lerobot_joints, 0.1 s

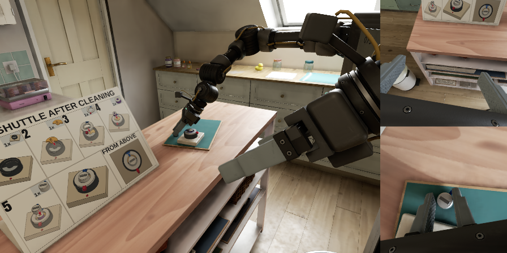R joints 91 36 -117 91 -34 -27 -51, 692 -258 883, 63 10 -77, 15 -99 0, 26. L joints 4 122 0 144 -27 -13 -63, 452 358 1155, 73 -25 -63, -46 -86 -20, 110. Torso joints 735. Base. Camera 488 621 1318, 14 -90 -42, -99 -13 -5
{"right_j1.pos": 91.1, "right_j2.pos": 36.2, "right_j3.pos": -117.0, "right_j4.pos": 91.3, "right_j5.pos": -33.8, "right_j6.pos": -27.2, "right_j7.pos": -50.9, "right_grip.pos": 24, "left_j1.pos": 3.7, "left_j2.pos": 122.2, "left_j3.pos": 0.0, "left_j4.pos": 143.8, "left_j5.pos": -27.2, "left_j6.pos": -12.8, "left_j7.pos": -63.0, "left_grip.pos": 100, "t1.pos": 735.4, "forward.pos": 0.0, "left.pos": 0.0, "turn_left.pos": 0.0}

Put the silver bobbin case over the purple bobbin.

{"right_j1.pos": 91.1, "right_j2.pos": 36.2, "right_j3.pos": -117.0, "right_j4.pos": 91.2, "right_j5.pos": -33.8, "right_j6.pos": -27.2, "right_j7.pos": -50.9, "right_grip.pos": 0, "left_j1.pos": 3.7, "left_j2.pos": 122.2, "left_j3.pos": 0.0, "left_j4.pos": 143.8, "left_j5.pos": -27.2, "left_j6.pos": -12.7, "left_j7.pos": -63.0, "left_grip.pos": 100, "t1.pos": 735.4, "forward.pos": 0.0, "left.pos": 0.0, "turn_left.pos": 0.0}
